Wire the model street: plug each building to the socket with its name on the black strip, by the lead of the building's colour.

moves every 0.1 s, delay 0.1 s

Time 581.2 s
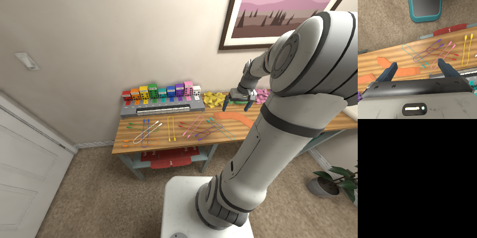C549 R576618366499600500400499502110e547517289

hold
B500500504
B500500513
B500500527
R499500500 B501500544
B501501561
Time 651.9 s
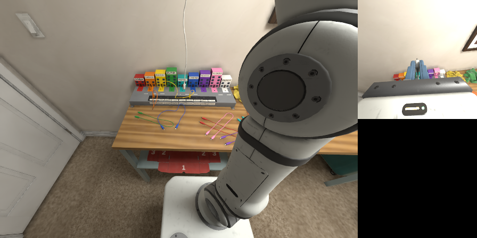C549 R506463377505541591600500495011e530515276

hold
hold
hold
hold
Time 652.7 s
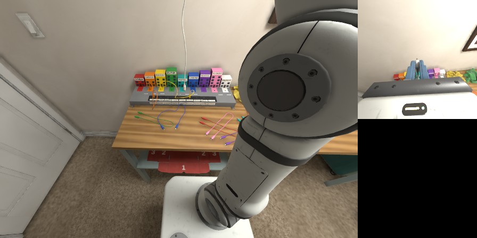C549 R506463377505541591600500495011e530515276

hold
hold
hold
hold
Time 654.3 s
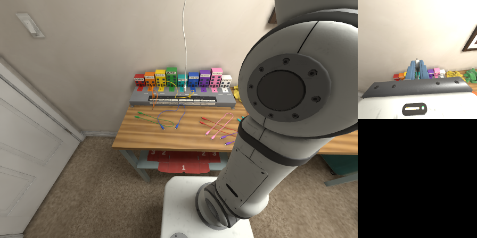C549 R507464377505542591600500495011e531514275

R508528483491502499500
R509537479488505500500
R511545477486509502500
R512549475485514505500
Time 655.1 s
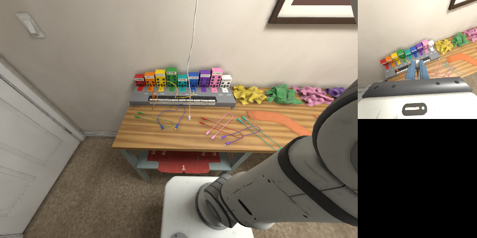C549 R515501359526573564591504459011e540514259

R508556489486524506500
R506557496486523506500
R505558504486522506500
R504557511487522506500
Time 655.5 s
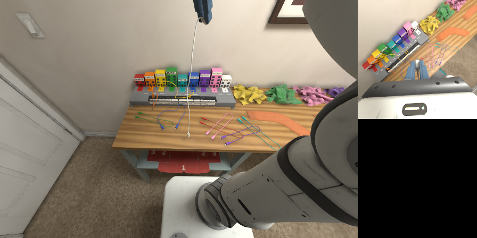C549 R518525357536585538572500431011e539514262

R504554518489521508500
R505552523490521510500
R506551526491520513500
R506550528493519515500
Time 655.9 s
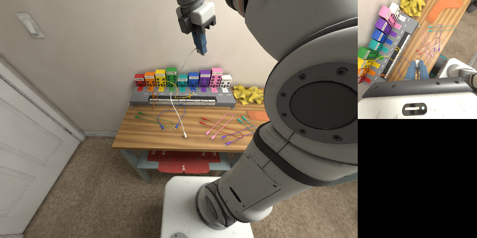C549 R520547366531594513548496413011e534514273

R507548530495519518500
R508547531497519521500
R508546533498519523500
R508545533500519525500
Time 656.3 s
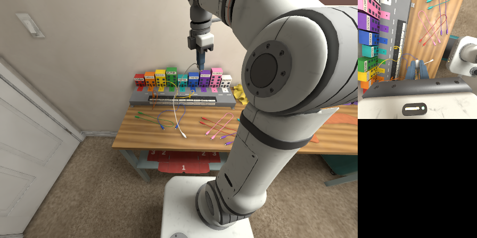C549 R523567378504600502522500403011e534516286

R508543533502520526500
R508541532503521526500
R507541532504521525500
R507542532504521523500
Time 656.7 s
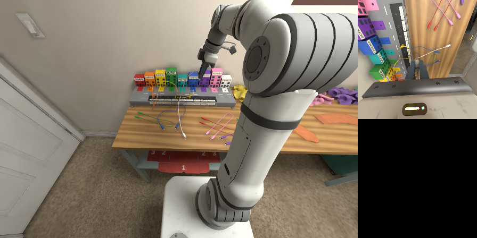C549 R526585392469595509491506401011e539518295

R508544533503519519500
R508545534501516515500
R506543532499511510500
R505538528498507506500
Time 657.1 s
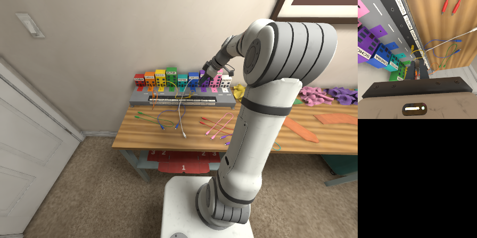C549 R530605407451585519465501406011e544524307

R502529521
R501521514499501501500
R500510506499500500500
hold
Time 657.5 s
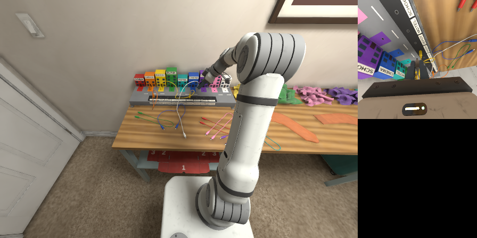C549 R531613412450585518464499407011e546528316

hold
hold
R500500500
hold
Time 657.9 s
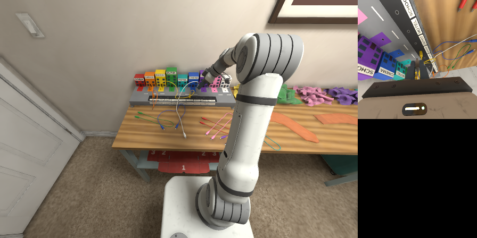C549 R531613412450585518464499407011e546528316

R500504498
R500512495
R500521495501500500500
R500528499
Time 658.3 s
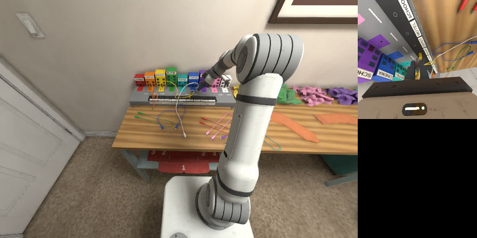C549 R531617411450585519464500407011e546529316

R500529504
R500524506
R500516504
R500509502
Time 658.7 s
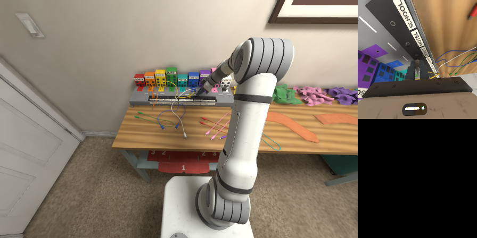C549 R531628412451585519464500407011e547532321

R500507500
R500508500
R500509500
R500512500
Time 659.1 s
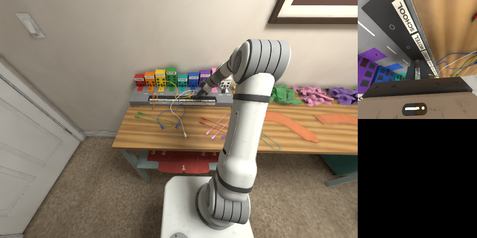C549 R531630413450585519464500407011e547533323

R500513500
R500514500
R500512500
hold
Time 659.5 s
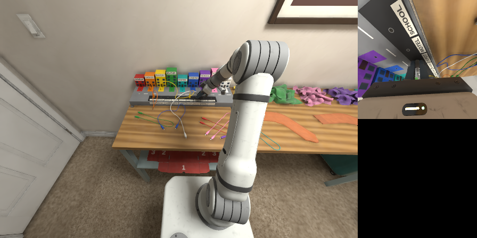C549 R531631413449584520464501407011e547533324

R500509500
R500503500
R500500500
R500499500
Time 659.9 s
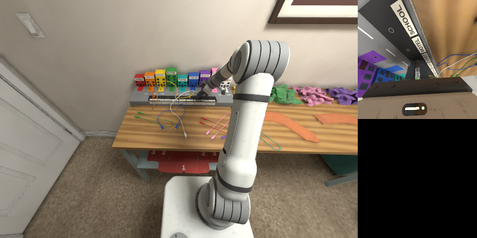C549 R531631413450585519464500407011e547533323

hold
R500499500500500500500
hold
R500499500500500500515
hold
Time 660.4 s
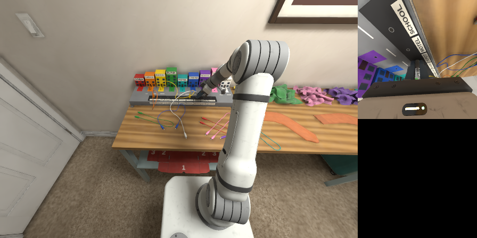C549 R531631413450585519464500407017e547533323

hold
hold
R503495499
R508487497
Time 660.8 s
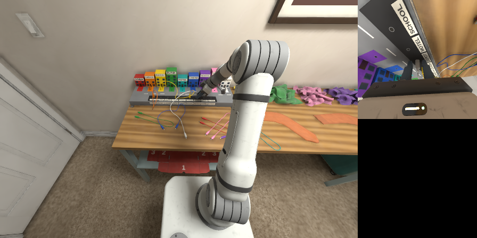C549 R531630412450585519464500407026e547533322

R515474494
R522462491
R522459486497502498500
R516463480493505494500
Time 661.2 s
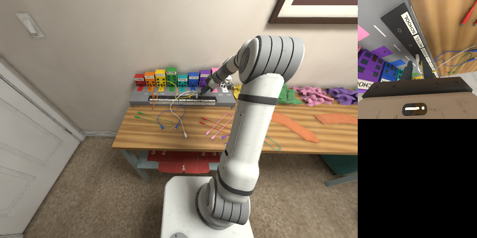C549 R539617409451585519463499407026e549528315

R504475474489508490505
R491488468484510486500
R482499464480513483500
R478506463478515481500
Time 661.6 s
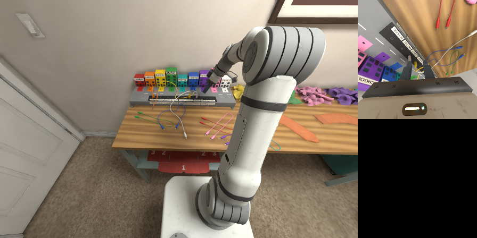C549 R537610396470595505449488415031e543523307

R477509461478515480500
R476511460477516480500
R476512460476517479500
R476513460475517479500
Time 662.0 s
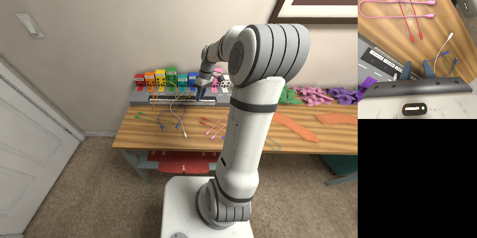C549 R526615378499596472424481437031e535523307

R475513460475517479500
R475513460475517479500
R475514459475517480500
R475516459476517480500
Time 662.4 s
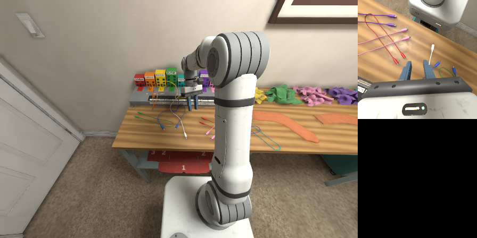C549 R517620363514581443409488460031e526529316

R476520459479514482500
R477524459483511487500
R483525467489507492500
R492524480
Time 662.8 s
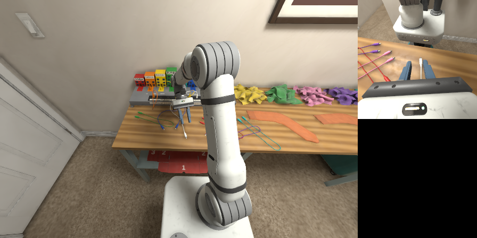C549 R508629347518561423403500477031e519535323

R498518492
R500509497
hold
hold
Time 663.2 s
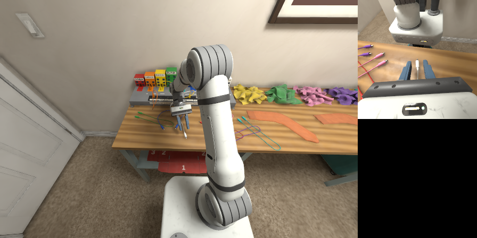C549 R507634345518560422403500477031e518536324

hold
R501505498
R502511495
R503516493
R503517492
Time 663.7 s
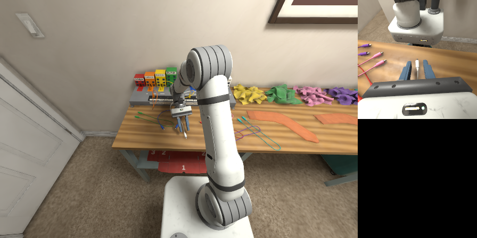C549 R508638343518560422403500477031e518537325

R503515494
R502510496
R501505498
hold
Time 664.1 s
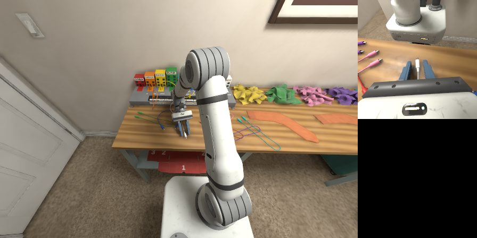C549 R509642341518560422403500477031e517538327

R500500499500500500470
hold
hold
hold
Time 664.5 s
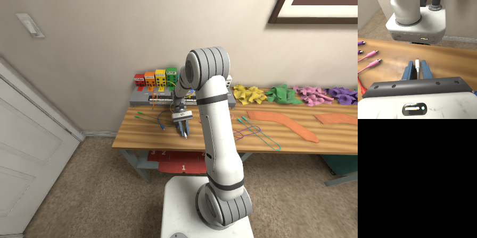C549 R509642341518560422403500477013e517538327

hold
hold
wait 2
R501491504
R504481510
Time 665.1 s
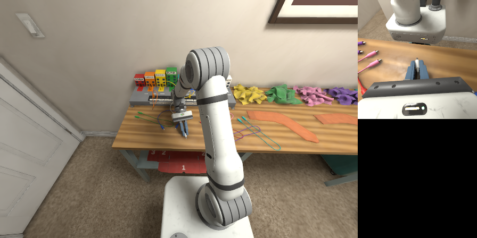C549 R509641341518560422403500477010e518538326

R513473520502500501500
R522471529504499502500
R530473537509498504500
R534479540515496506500
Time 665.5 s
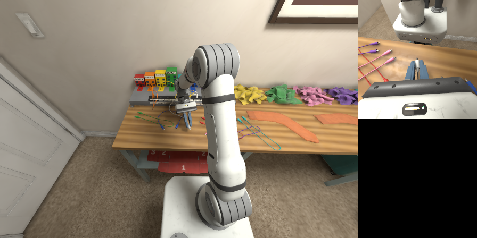C549 R517630353516566427403498476010e524535324

R537482542520495509500
R538484543523494511500
R538485544525493512500
R538487543526493512500
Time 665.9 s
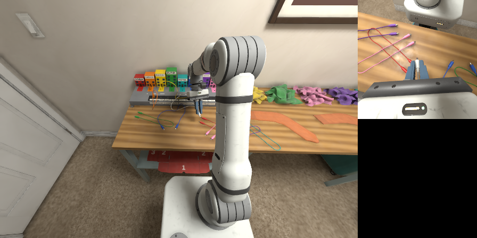C549 R532623370509587452406492467010e533529317

R538487543526493512500
R539487543526494512500
R539488544526494512500
R539489544526493512500
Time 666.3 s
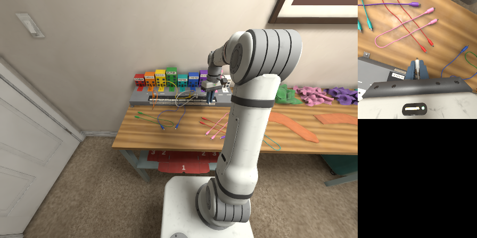C549 R548618388496599486411490456010e542525310

R538489544526493512500
R538489544526494512500
R538490544525494512500
R538490544525494512500
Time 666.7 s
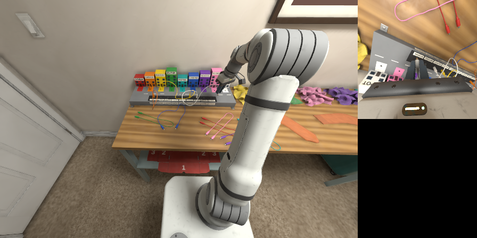C549 R564613407478595521417493445010e551526311

R538491545523494511500
R538492545520495510500
R535496544515497507500
R531499540510498504500
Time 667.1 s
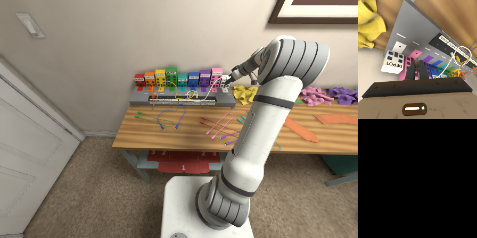C549 R580610425464582544421499438010e563534319

R519505530505499502500
R509512520
R502509510
R500503503
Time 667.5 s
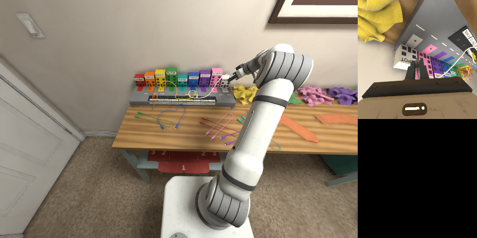C549 R586613434462580547422500437010e568541326

hold
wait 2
R500500500
R500501500
R500509500
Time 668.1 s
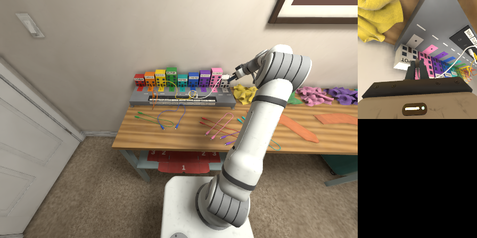C549 R586613434462580547422500437010e568541326

R501519499
R501527500
R501529500
R500525500
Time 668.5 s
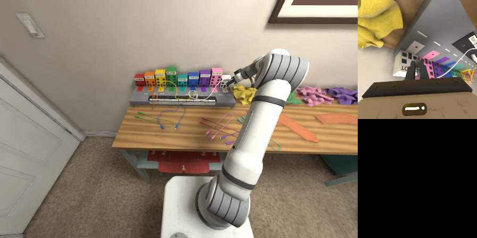C549 R586623434462580547422500437010e569544328

R500520499
R500513499
R500508500
R500506500
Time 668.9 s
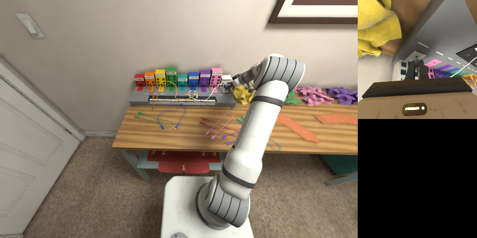C549 R586629434462580547422500437010e570546330

R500509500
R500511500
R500513500
R500515500
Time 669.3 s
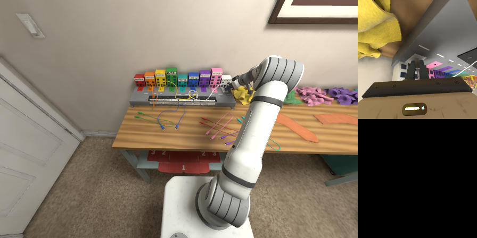C549 R586631434462579548422501438011e571546331

R500516500
hold
R500511500
R500506500
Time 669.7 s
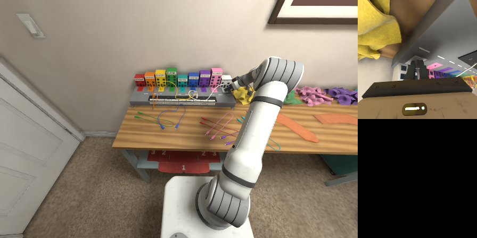C549 R586632434462579549422501437011e571547331

R500501500
R500499500
hold
hold
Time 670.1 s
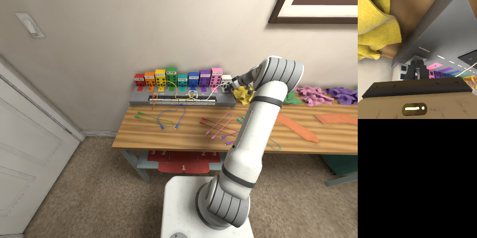C549 R586632434462580547422500437011e570546330

hold
R500499500500500500515
hold
hold
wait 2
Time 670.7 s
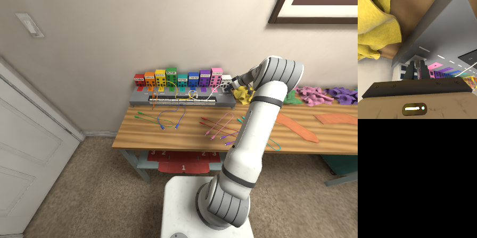C549 R586632434462580547422500437024e570546330

hold
R500499499
R504492494
R509482489
R515468481
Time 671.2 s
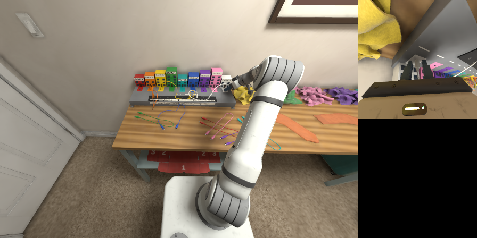C549 R587630432462580547422500437026e571544328

R518460475499501500500
R513461468494504500500
R503468463487508501504
R489480459479513501500
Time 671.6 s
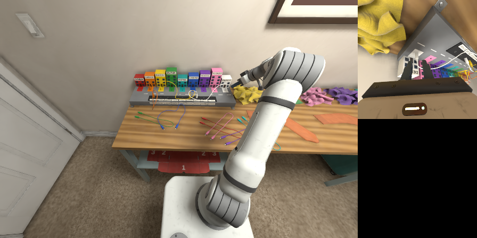C549 R593615422464582544420497441026e569536318

R479490456473516501500
R472498457470518501500
R470502458469520501500
R469505459468520502500
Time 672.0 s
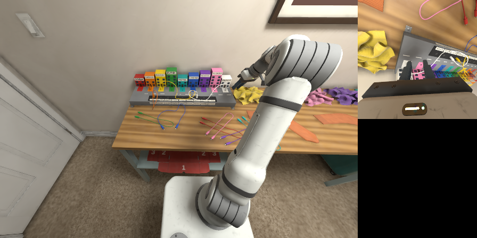C549 R584611404469593519409477466030e561529313

R469507459468520502500
R469509460467519502500
R469509460468519502500
R469511460468519502500
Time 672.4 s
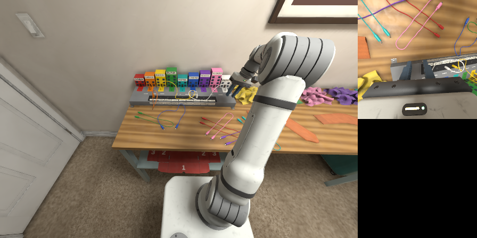C549 R571613387467593485405468505030e557529314

R470512459468520502500
R469513460467520502500
R469514460468519502500
R469516459468519502500
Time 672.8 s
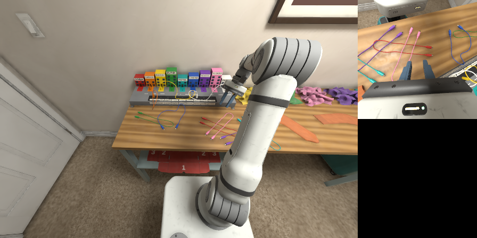C549 R559618371457579456413477544030e556531318

R468518458470518502500
R469522459476514502500
R471525462484510501500
R480526474492505500500
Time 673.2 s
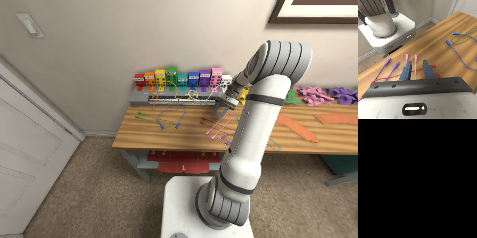C549 R546626353443557441427497568030e556533320

R490523487497502500500
R497514496
R499505498
hold
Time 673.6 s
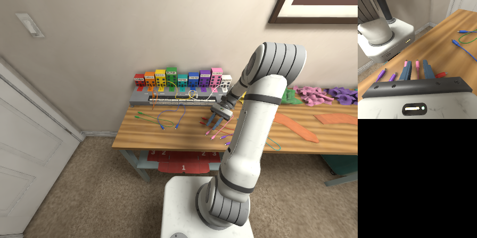C549 R542634348441554440429500570030e556534322

hold
R498505499
R496511497
R495516495
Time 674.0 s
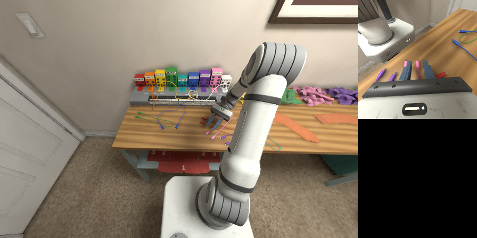C549 R541635348441555440429500570030e556535323

R495517493
R495514494
R496509496
R498504498
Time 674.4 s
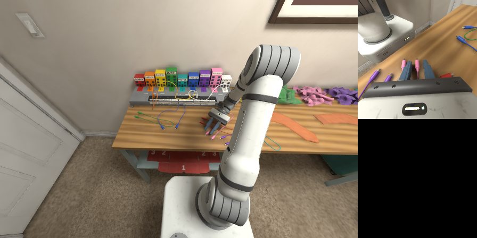C549 R539642345441554440429500570030e556537325

hold
R500501499500501500470
hold
R500501500500500500500
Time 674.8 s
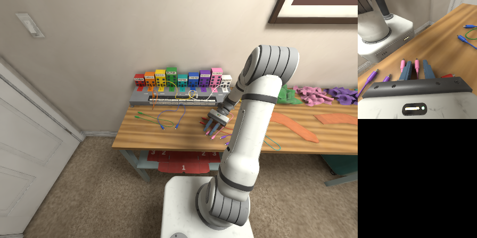C549 R539642345440554441430500571030e557537325

hold
hold
hold
hold
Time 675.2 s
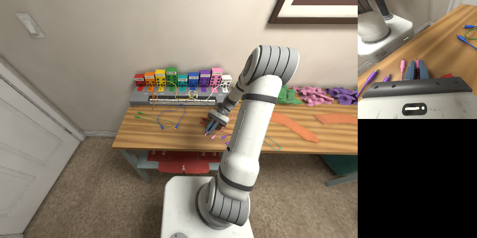C549 R539642345440554441429500571010e557537325

hold
R500490500
R499478503
R493469512503500497500
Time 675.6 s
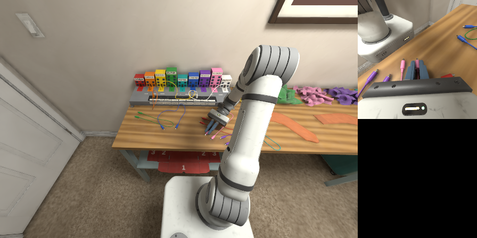C549 R539640345441554441429500571010e556535323

R487467523505501493500
R482470533511503486500
R479475538516504479500
R478479539519505475500
